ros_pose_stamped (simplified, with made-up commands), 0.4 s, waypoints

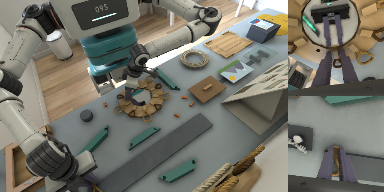R 614 -267 825, 7 1 -100, -17 99 0, 13. L 304 -25 832, -16 -34 -93, 90 -44 1, 21. Base. Camera 786 -62 1420, -59 15 -79, 39 92 -11
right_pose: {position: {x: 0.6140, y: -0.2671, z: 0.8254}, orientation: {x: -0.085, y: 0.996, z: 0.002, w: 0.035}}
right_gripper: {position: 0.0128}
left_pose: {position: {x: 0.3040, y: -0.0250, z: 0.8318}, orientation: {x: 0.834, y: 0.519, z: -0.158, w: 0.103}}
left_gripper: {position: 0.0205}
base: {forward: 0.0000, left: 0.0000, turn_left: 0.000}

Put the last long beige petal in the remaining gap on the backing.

right_pose: {position: {x: 0.6135, y: -0.2670, z: 0.8294}, orientation: {x: -0.085, y: 0.996, z: 0.002, w: 0.035}}
right_gripper: {position: 0.0079}
left_pose: {position: {x: 0.3047, y: -0.0236, z: 0.8353}, orientation: {x: 0.834, y: 0.519, z: -0.158, w: 0.103}}
base: {forward: 0.0002, left: 0.0000, turn_left: 0.000}
